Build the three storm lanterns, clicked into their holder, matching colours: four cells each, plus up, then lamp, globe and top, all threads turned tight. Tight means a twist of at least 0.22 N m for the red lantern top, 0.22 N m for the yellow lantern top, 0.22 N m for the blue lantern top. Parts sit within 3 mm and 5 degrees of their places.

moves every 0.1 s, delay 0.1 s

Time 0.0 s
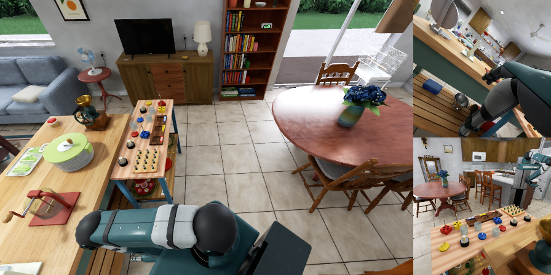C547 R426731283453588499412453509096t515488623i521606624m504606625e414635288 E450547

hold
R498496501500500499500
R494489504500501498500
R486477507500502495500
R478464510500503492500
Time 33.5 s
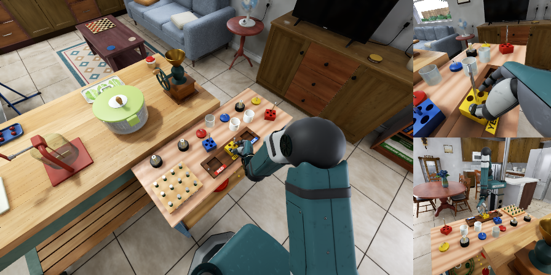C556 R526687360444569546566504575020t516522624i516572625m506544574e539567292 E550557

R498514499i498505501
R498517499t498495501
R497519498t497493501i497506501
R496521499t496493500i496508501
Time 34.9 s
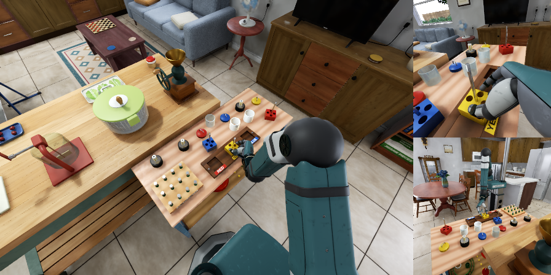C556 R526688360444569546566503575026t517522624i513582626m506544574e540568292 E550557

R497495497t492476498i501504499
R498497497t495473498i503500499
Rt497472497i503499499
Rt504498500i502498500
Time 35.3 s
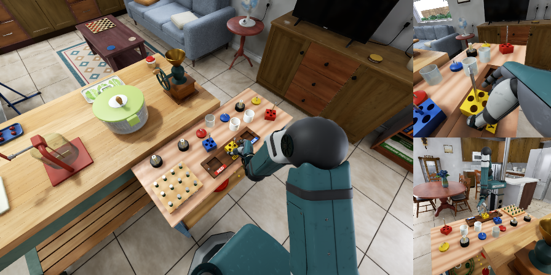C556 R526686360444569545566505575050t509500623i514587625m506544574e539566291 E550557

Rt506509502
Rt505512502
Rt503507501
hold
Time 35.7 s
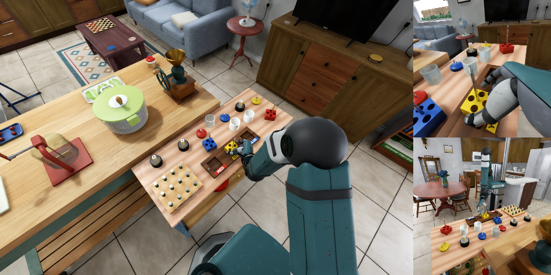C556 R526687360444569545566505575043t514506624i515585625m506544574e539566291 E550557

R500501500
R500504500
R500508500
R500510500
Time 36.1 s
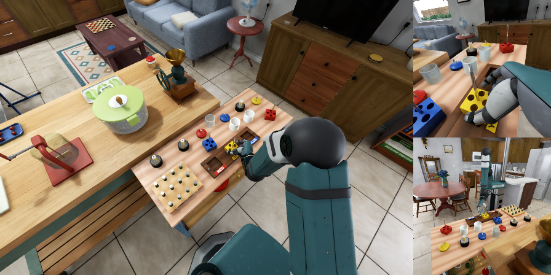C556 R526688360444569545566505575042t515508624i515585625m506544574e539566291 E550557

R500509499
R500505499
hold
hold
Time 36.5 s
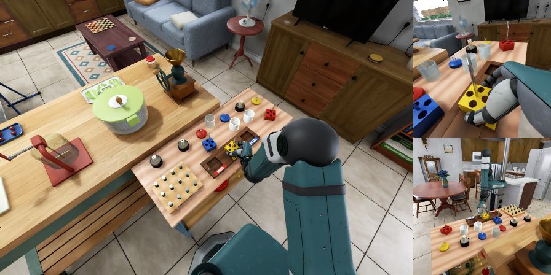C556 R525691359444569545566505575042t515508624i515585625m506544574e539569293 E550557

Rt500504500i500495500
hold
Ri500495500
Rt500504500i500495500
Ri500500499
Rt501508499i501491499
Rt502528495i503471494m500500497
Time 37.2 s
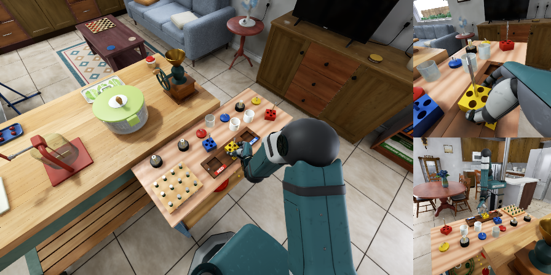C556 R526691359444569545566505575035t515512624i515581625m506544574e539569293 E550557

Rt504546485i506454483
Rt505551481i507451479m500500497
Rt505553479i507450477m500500497
Rm500500497
Ri508449477m500500497
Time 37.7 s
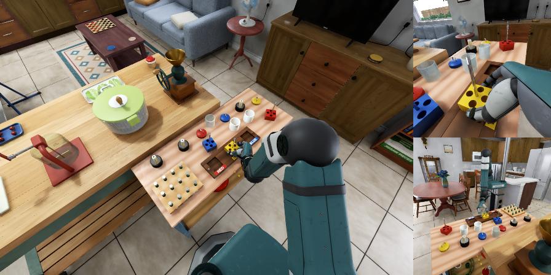C556 R526691359444569545566505575032t516514624i515578625m506544570e539569293 E550557

Rm500500497
R500499500
R500498500m500500497
R500497500
Rm500500497
